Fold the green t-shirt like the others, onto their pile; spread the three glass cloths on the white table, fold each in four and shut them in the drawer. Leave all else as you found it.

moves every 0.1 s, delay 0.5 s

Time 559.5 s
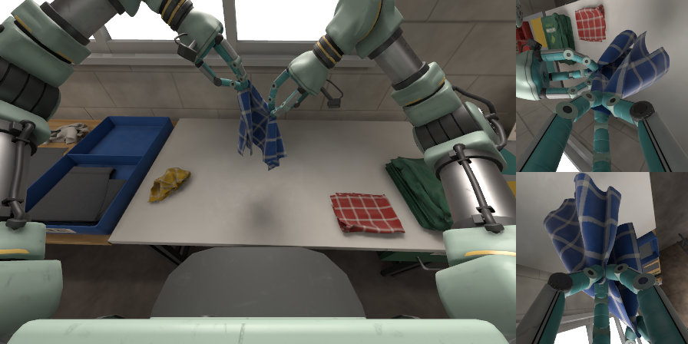C549 R512560358443582506424450458003t500493647i508507648m489505646e592550317 L489543359565576501432559456000t500507648i507498649m491494649e406528313 E500549

hold
Rt500501500m501500500
hold
hold
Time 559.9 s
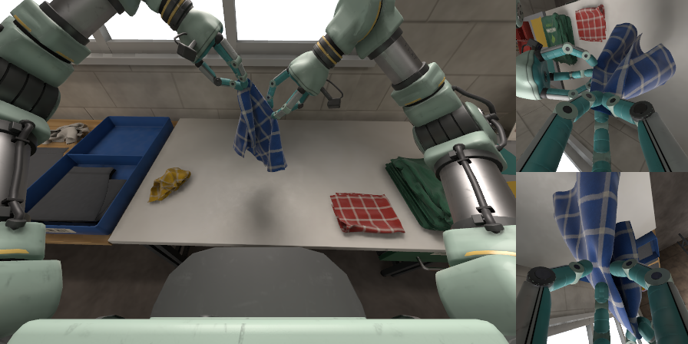C549 R512560358443582506424450459032t500475646i520512646m479512646e592550317 L489542359565576501432559456000t500507648i506498649m491494649e406528313 E500549

hold
hold
hold
hold
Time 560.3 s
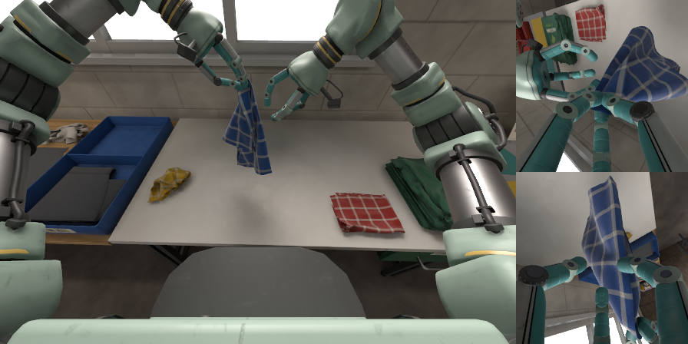C549 R512560358443582506424450459043t500471647i525515646m475515646e592550317 L489542359565576501432559456000t500507648i506498649m491494649e406528313 E500549

hold
hold
hold
hold
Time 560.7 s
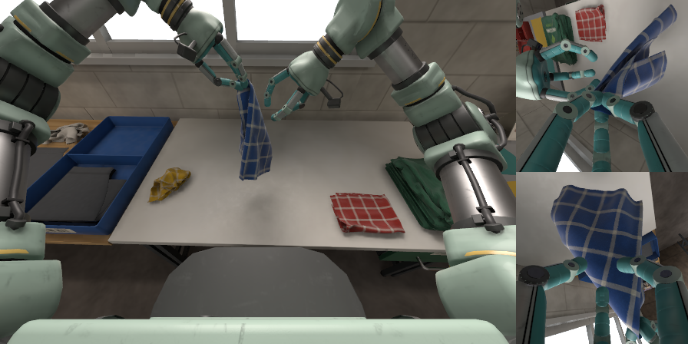C549 R512560358443582506424450459042t500471646i525515646m475515647e592550317 L489542359565576501432559456000t500507648i506498649m491494649e406528313 E500549

hold
hold
hold
R499499498
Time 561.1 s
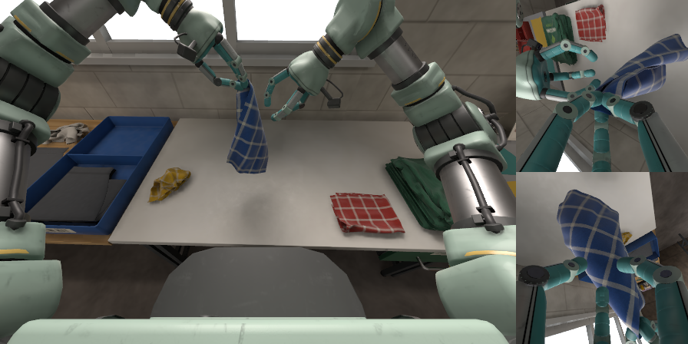C549 R512560358443582506424450459042t500471646i525515646m475515647e592550317 L489542359565576501432559456000t500507648i506498649m491494649e406528313 E500549

hold
hold
hold
R505494498502498500500
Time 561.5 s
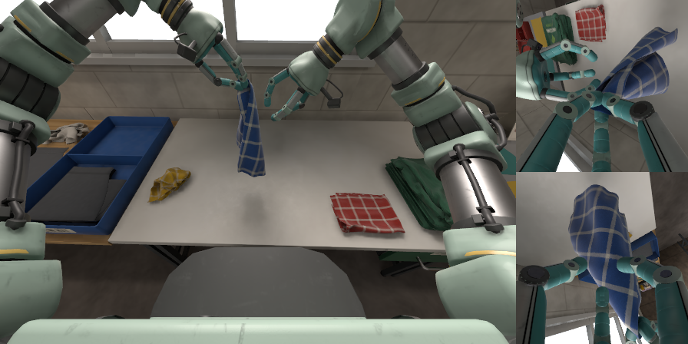C549 R512560358443582506424450459042t500471646i525515646m475515647e592550317 L489542359565576501432559456000t500507648i506498649m491494649e406528313 E500549

R511490498504495502500
R522486498508491504500
R531485498511487506500
R536489497514485507500
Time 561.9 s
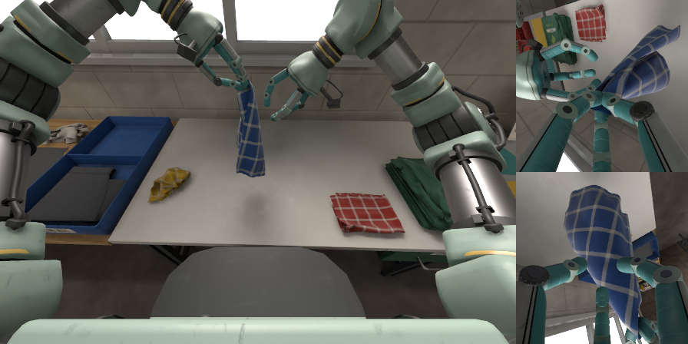C549 R512560358443582506424450459042t500471646i525515646m475515647e592550317 L489542359565576501432559456000t500507648i506498649m491494649e406528313 E500549

R535493497515483507500
R529499496517483506500
R522503496518483505500
R517507495519483504500
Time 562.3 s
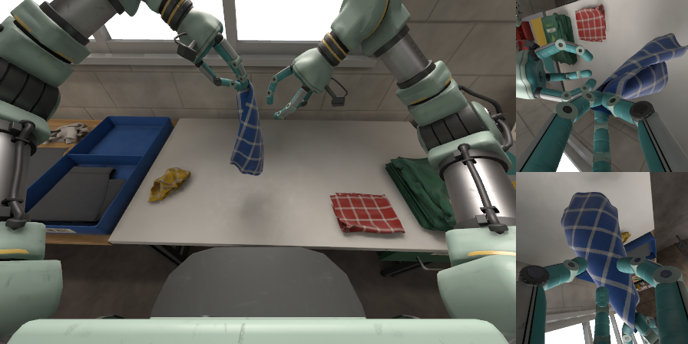C549 R516557358440580507428450451042t500471646i525515646m475515647e597549315 L489542359565576501432559456000t500507648i506498649m491494649e406528313 E500549

R515511494519483504500
R516514492519484503500
R516517491519484503500
R516519490519484503500
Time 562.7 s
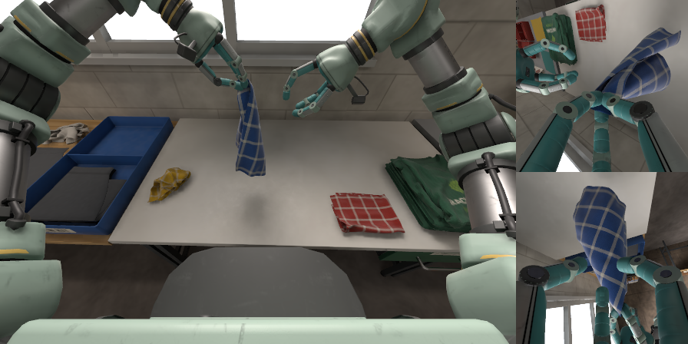C549 R525555357434574508441455434042t500471646i525515646m475515647e604552311 L489542359565576501432559456000t500507648i506498649m491494649e406528313 E500549

R515520490519484503500
R514522490519484503500
R512522490519483503500
R510523490518483503500e509526484
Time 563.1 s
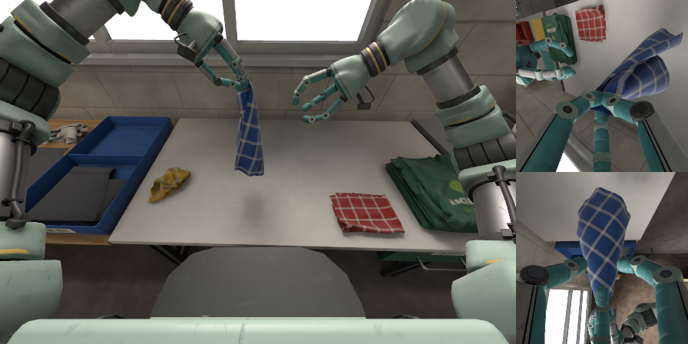C549 R531559356429569511457468416042t500471646i525515646m475515647e611558306 L489542359565576501432559456000t500507648i507498649m491494649e406528313 E500549

R508522490519484503500e507523486
R505521490519484503500
R503520490520485503500
R501519491520485502500
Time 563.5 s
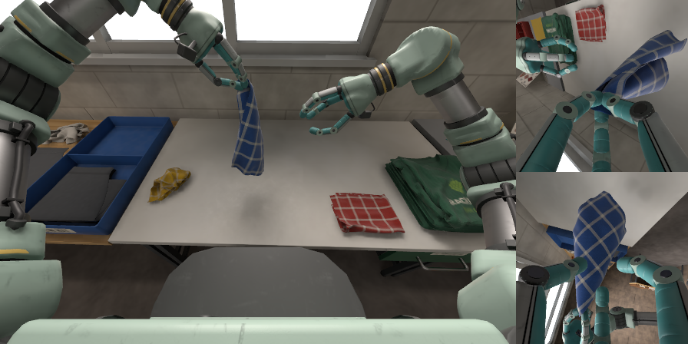C549 R536565353424564512474487404042t500471646i525515646m475515647e617565299 L489542359565576501432559456000t500507648i507498649m491494649e406528313 E500549

R500519491521486502500
R499518491521487502500
R499519491522488502500
R498518491522488502500
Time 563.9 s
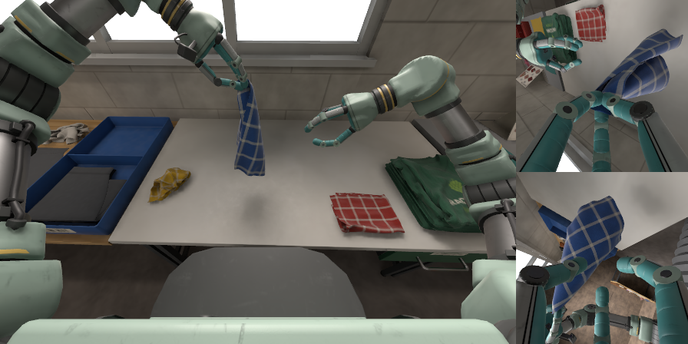C549 R539573351420559510492507401042t500471646i525515646m475515647e620572294 L489543359565576501432559456000t500507648i507498649m491494649e406528313 E500549

R498519490522488502500
R498519491522487502500
R498519491522487501500
R497520491522488501500
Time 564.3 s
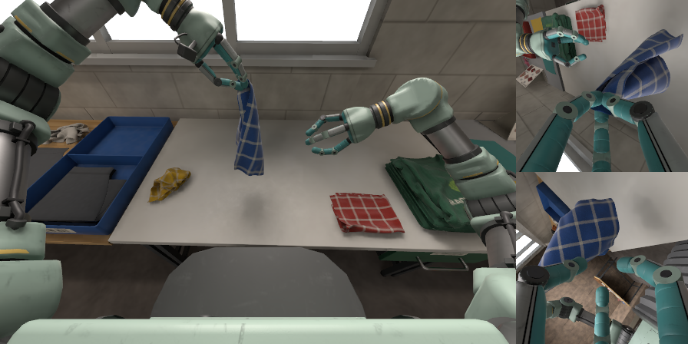C549 R539579348417555510507530405042t500471646i525515646m475515647e623578289 L489543359565576501432559456000t500507648i507498649m491494649e406528313 E500549

R496520491522488501500
R495520490521488502500
R495519491521488502500
R495517492518489502500
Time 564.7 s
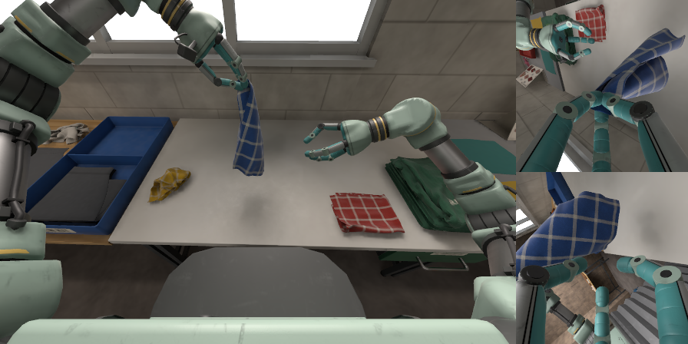C549 R538586345414549512520555419042t500471646i525515646m475515647e624585283 L489542359565576501432559456000t500507648i507498649m491494649e406528313 E500549

R495513493515491501500
hold
R498503497
R499500498502499500500
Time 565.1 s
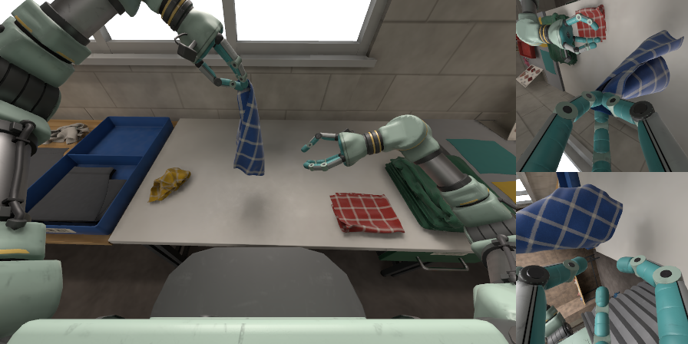C549 R538592343412546512528571435042t500471646i525515646m475515647e625588280 L489543359565576501432559456000t500507648i507498649m491494649e406528313 E500549

hold
hold
hold
hold
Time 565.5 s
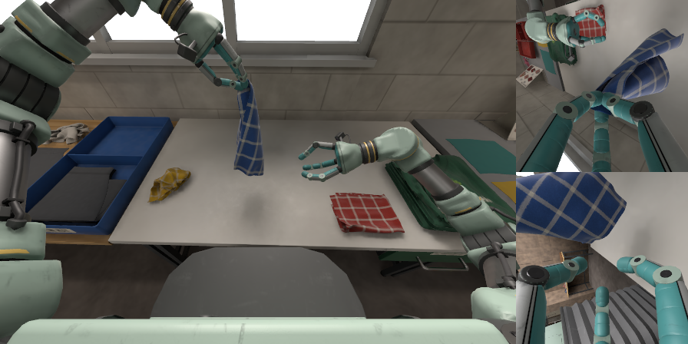C549 R536597341410542510533581452042t500471646i525515646m475515647e624592277 L489543359565576501432559456000t500507648i507498649m491494649e406528313 E500549

hold
hold
hold
hold
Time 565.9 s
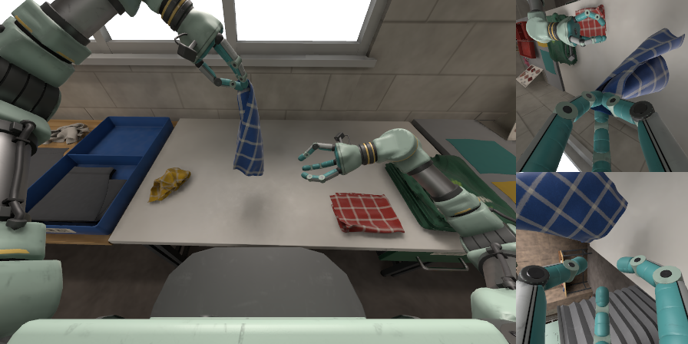C549 R536598341410542510533582454042t500471646i525515646m475515647e624592277 L489543359565576501432559456000t500507648i507498649m491494649e406528313 E500549

hold
hold
hold
hold
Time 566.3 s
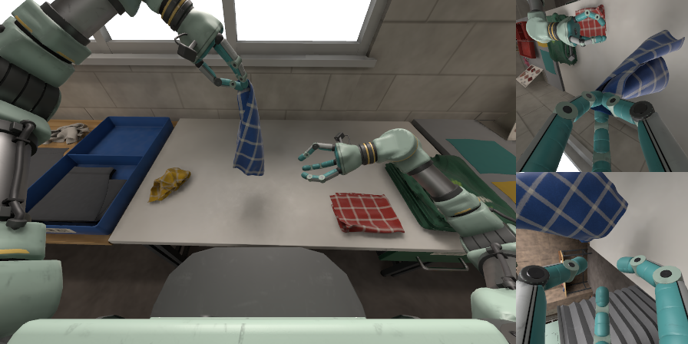C549 R536598341410542510533582454042t500471646i525515646m475515647e624592277 L489543359565576501432559456000t500507648i507498649m491494649e406528313 E500549

hold
hold
hold
hold
hold
